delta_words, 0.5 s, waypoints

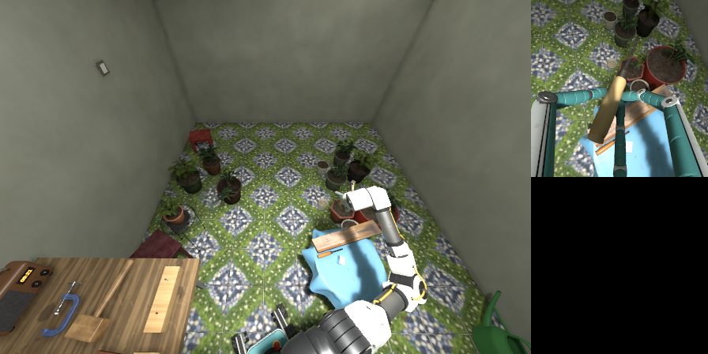R 445 848 533, 26 82 51, 77 14 -62, 16, tips 0 -28 198, 9 4 200, -5 4 199. Base. Head -28 50. Camera 1732, 0 77 64, 100 0 0

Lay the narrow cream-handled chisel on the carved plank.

R away 1 ccw 1 close 14t500510498i494491497m505493497 B594527329 E498501
